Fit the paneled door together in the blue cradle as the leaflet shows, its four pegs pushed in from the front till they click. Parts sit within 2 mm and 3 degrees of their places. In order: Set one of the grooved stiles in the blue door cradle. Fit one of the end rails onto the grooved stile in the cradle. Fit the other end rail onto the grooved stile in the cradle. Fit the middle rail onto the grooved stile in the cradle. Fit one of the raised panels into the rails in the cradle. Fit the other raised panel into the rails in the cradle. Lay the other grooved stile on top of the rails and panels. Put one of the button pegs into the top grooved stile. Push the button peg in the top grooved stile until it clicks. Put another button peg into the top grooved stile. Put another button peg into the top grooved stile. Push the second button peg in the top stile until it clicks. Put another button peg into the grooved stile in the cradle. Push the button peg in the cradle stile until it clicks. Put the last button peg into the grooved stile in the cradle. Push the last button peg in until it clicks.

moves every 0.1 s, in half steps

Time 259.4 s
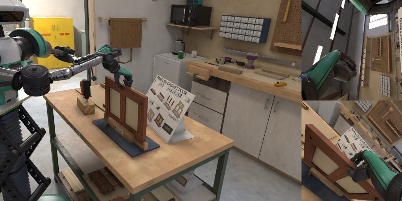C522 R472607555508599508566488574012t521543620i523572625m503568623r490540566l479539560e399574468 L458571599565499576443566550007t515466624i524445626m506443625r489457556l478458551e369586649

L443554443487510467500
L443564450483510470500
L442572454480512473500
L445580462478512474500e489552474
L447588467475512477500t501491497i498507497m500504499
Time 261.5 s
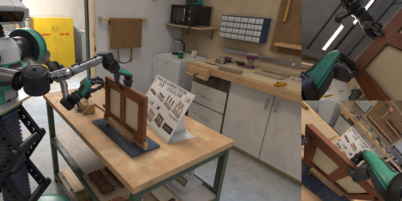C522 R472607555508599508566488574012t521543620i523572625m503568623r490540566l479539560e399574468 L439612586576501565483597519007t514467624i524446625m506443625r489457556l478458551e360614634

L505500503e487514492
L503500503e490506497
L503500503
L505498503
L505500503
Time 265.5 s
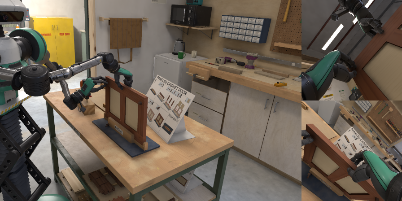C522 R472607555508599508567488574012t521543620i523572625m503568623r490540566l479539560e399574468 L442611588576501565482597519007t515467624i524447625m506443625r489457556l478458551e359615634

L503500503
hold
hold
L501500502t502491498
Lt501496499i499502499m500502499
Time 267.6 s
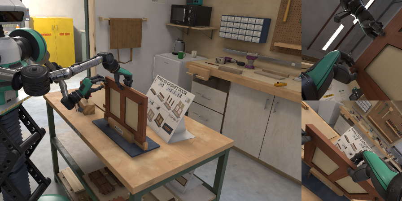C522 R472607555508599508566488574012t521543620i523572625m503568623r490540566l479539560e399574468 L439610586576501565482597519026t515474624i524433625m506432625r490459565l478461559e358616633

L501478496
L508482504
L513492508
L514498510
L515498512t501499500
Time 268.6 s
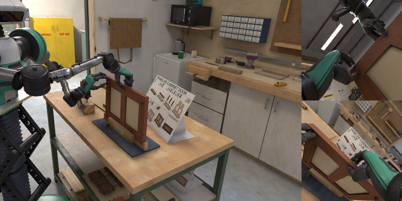C522 R472607555509599508567488574012t520546619i522575625m502571624r490540566l479539560e399574469 L443607588576503565481596518028t512475624i524432625m506432625r490459566l478461559e359614634

Lt505497501
L516496516
Lt506497501
Lt506498501i500499500m500499500
L510498509t506501501i500497500m500496500
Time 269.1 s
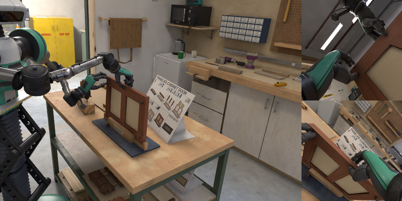C522 R473607555509599508567488574012t520548618i522576625m502573624r490540566l479539560e399574469 L443607588576503565481596518028t513475625i524432625m506432625r490459566l478461559e359614634

L501498504t507502500i500497500
L489498493m500498500
L477498482t506502500
L468496475502500499500
L466490474504500501500t498501500
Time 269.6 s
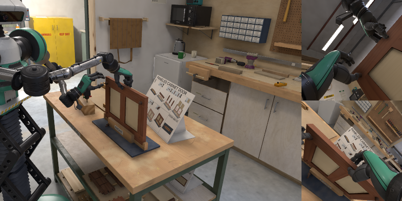C522 R472607555509599508567488574012t521545619i523574625m503570624r490540566l479539560e399574468 L438607584576501565482596519033t520477625i524429625m506429625r490459566l478461559e358616633

L479476482510498503500t496501500
L498456494516498505500t496500500
L520436510523498507500e518464530
L537422521529496509500e524448540
L548414528532496514500
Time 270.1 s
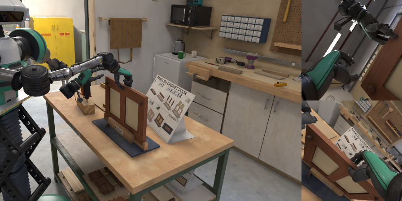C522 R472607555508599508566488574012t521545619i523573625m503570624r490540566l479539560e399574468 L441591585574494567474589537034t516478625i524429625m506429625r490459566l478461559e361610638

L553412533533494516500
L555414536531494517500
L555418538530492519500
L558424541529492522500
L560430545527490525500
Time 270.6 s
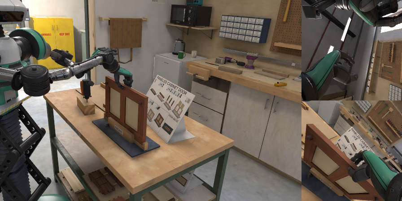C522 R472607555508599508566488574012t521545619i523573625m503570624r490540566l479539560e399574468 L456569595571487570456569557034t516477625i524429625m506429625r490459566l478461559e365592648

L561436549525490525500
L562442551524490528500
L561448555523490530500
L560454560519490532500
L560462564515492533500
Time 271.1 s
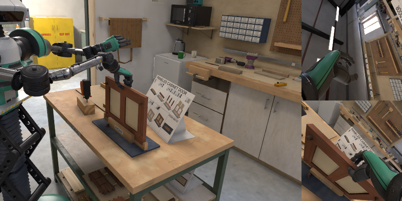C522 R472607555509599508566488574012t521545619i523573625m503570624r490540566l479539560e399574468 L470556608567490574437544563034t516477625i524429625m506429625r490459566l478461559e366579652

L560470566514494535500
L558478571512496536500
L554486572508498537500
L548496574505500539500
L544506574502502537500
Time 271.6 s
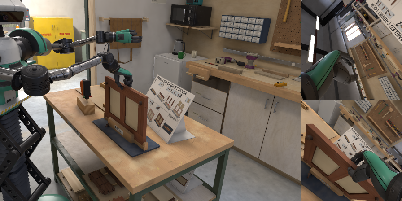C522 R472607555509599508566488574012t521545619i523573625m503570624r490540566l479539560e399574468 L485551629565506576424511564033t516477625i524429625m506429625r490459566l478461559e368573652

L537516572500504538500
L529524566498508539500
L518532559496512537500
L511538551493512536500
L503544539491514535500
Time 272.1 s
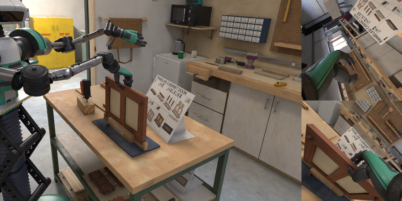C522 R472607555509599508566488574012t521545619i523573625m503570624r490540566l479539560e399574468 L491560645565531570430488570033t516477625i524429625m506429625r490459566l478461559e370571652

L495550529491514535500
L485554518491514535500
L479556505491514537500
L473558494493512536500
L468560486493512536500
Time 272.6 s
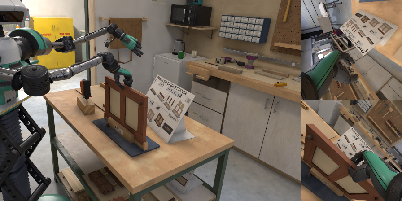C522 R472607555508599508566488574012t521545619i523573625m503570624r490540566l479539560e399574468 L486576647559556558446474580033t516477625i524429625m506429625r490459566l478461559e370570651

L463562483493512536500
L461562484493512536500
L459564486491512537500
L458566487491514535500
L456566494490516533500
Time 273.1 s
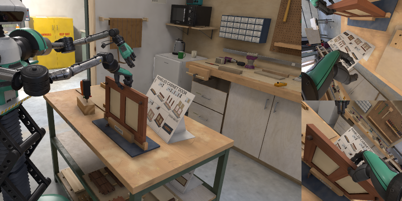C522 R472607555508599508566488574012t521545619i523573625m503570624r490540566l479539560e399574468 L476592642546575548464466587033t516477625i524429625m506429625r490459566l478461559e370571651

L456566500490516533500
L456566502488518532500
L455568505487522530500
L454570507487522530500
L454570507487522530500e501508497
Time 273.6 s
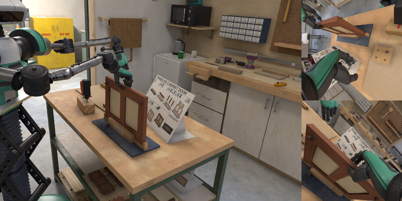C522 R472607555508599508566488574012t521545619i523573625m503570624r490540566l479539560e399574468 L462613643528591531494470595033t516477625i524429625m506429625r490459566l478461559e369573652

L452572508486524528500
L451572510486524526500
L450576508485524524500
L448578509484526522500
L448580507482526523500
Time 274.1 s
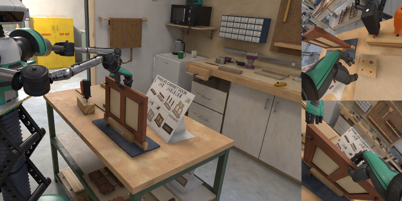C522 R472607555508599508566488574012t521545619i523573625m503570624r490540566l479539560e399574468 L449632644514598514519483597033t516477625i524429625m506429625r490459566l478461559e370577650

L449582505482524523500
L454580503485520518500
L463576504489518512500
L473564503492512509500
L487546500496506506500
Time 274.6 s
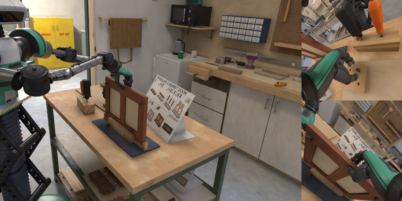C522 R472607555508599508566488574012t521545619i523573625m503570624r490540566l479539560e399574468 L438654645500600500538500593033t516477625i524429625m506429625r490459566l478461559e373586646

L496528499
hold
hold
L500500500
L500514500
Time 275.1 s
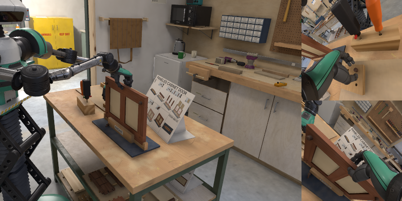C522 R472607555508599508566488574012t521545619i523573625m503570624r490540566l479539560e399574468 L437656645500600500538500592033t516477625i524429625m506429625r490459566l478461559e374588645

L501528497502500499500
L501534497
L501530497501502497500
L501518497
hold
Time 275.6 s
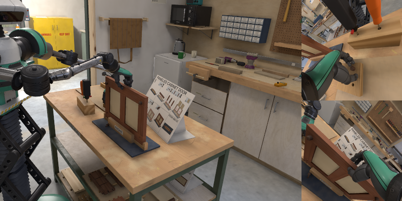C522 R472607555508599508566488574012t521545619i523573625m503570624r490540566l479539560e399574468 L438663644501600501539499592033t516478625i524429625m506429625r490459566l478461559e376591643

Lt499500500
Lm500499500
Lt499496499i500502500m500502500
Lt499494500i500504500m500505500
hold
Lt500496500i500505500m500505500
Lt500495500i500505500m500505500
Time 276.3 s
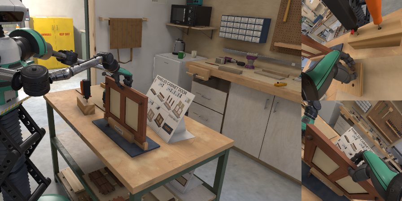C522 R472607555508599508566488574012t521545619i523573625m503570624r490540566l479539560e399574468 L438663644501600501539499592025t515473625i524432625m506434625r490459566l478461559e376591643

Lt500495500i500505500m500505500
Lt500495500i500505500m500505500
Lt500494499i500505500m500505500
Lt500494499i500505500m500505500
Lt500494500i500505500m500505500
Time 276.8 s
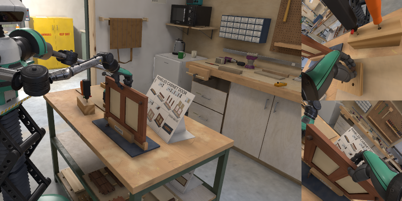C522 R472607555508599508566488574012t521545619i523573625m503570624r490540566l479539560e399574468 L438663644501600501539499592011t515467624i524440625m506442625r490459566l478461559e376591643

Lt500501500m500505500
Lt500496499i500502499m500501499
Lt500491497i499503498m500502498r500500498l501500498
Lt501488496m500502498r500500497
Li499503499l501499497
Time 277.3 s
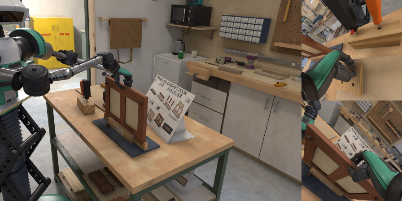C522 R472607555508599508566488574012t521545619i523573625m503570624r490540566l479539560e399574468 L438663644501600501539499592009t515466624i524442625m506443625r490459564l479461558e376591643

Lt501490497i499505499m500505498r500500497
Lr500500497l501499498
Ll500500498
Lr500500497l500500498
Lt501493498i499504499m500503499
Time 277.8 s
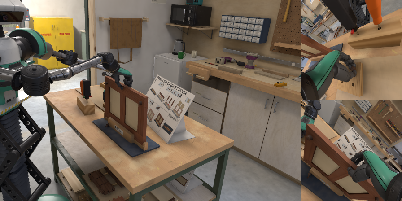C522 R472607555508599508566488574012t521545619i523573625m503570624r490540566l479539560e399574468 L438663644501600501539499592008t515466624i524442625m506444625r490459560l479460554e376591643

Lt500498500i500501500m500501500r500499500l501500500
Lt500501500i500499500m500499500r500500502l501500501
Lt500501500i500498500m500499500
Lt500501500i500497500m500498500l500500501
Lt500502500i500497500m500497500
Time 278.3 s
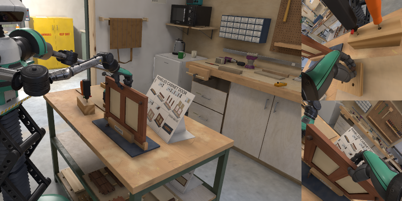C522 R472607555508599508566488574012t521545619i523573625m503570624r490540566l479539560e399574468 L438663644501600501539499592011t515467624i524441625m506442625r490459561l479460555e376591643

Lt500504500i500496500m500496500
Li500496500m500496500
L500502500t500504500i500496501
Lt500504500i500496501m500497500
Lm500498500
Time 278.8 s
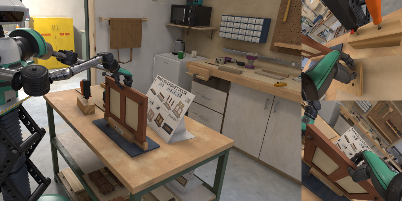C522 R472607555508599508566488574012t521545619i523573625m503570624r490540566l479539560e399574468 L438663644501600501539499592018t515471624i523438625m506438625r490459561l479460555e376591643

Lt500499500m500501500
Lt500497500
L499500498
L499498498i501497501
L499496498
L499496498
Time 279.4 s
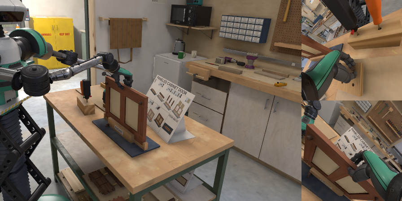C522 R472607555508599508566488574012t521545619i523573625m503570624r490540566l479539560e399574468 L438663644501600501539499592018t515470624i524435626m506439625r490459561l479460555e375590643

Li500500499m500498500r500500501l500500501
Li500501499r500500502l500500502
Lm500498500l501501503
Lt500501500r500500502
Lt500498500i500502500m500502500r500500503l500501503
Lt500496500i500504500m500504500l500500502
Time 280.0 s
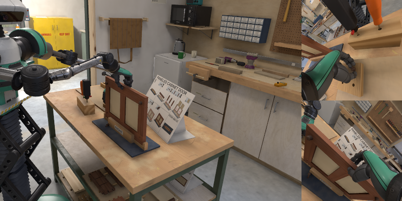C522 R472607555508599508566488574012t521545619i523573625m503570624r490540566l479539560e399574468 L438663644501600501539499592018t515470624i524436625m506437625r490460564l479461559e375590644

Lm500504500
Lt500497500i500504500m500504500
Lt500497500i500504500m500504500
Lt500501500i499505500m500505500
Lt500499500i499500500m500501500
